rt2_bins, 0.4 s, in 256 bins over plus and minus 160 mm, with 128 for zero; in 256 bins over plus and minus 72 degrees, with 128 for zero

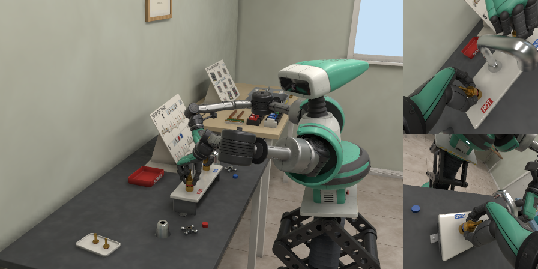R 489 -104 109, 0 1 -100, -76 65 1, 21, tips 15 29 124, 24 65 125, 6 65 125, -10 43 56, -22 42 51. L 487 104 110, -1 0 -100, -94 34 1, 20, tips 15 -30 124, 23 -64 124, 6 -67 125, -10 -43 56, -22 -42 51. Base. Camera -3 1510 812, 29 -90 -33, -95 -31 2

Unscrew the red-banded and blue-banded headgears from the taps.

0 128 128 128 129 128 209 238 128 127 128 128 129 128 127 129 129 128 128 128 128 128 128 130 126 129 128 128 208 240 128 128 128 128 128 128 128 129 127 128 128 128 128 128 128 128 128 128
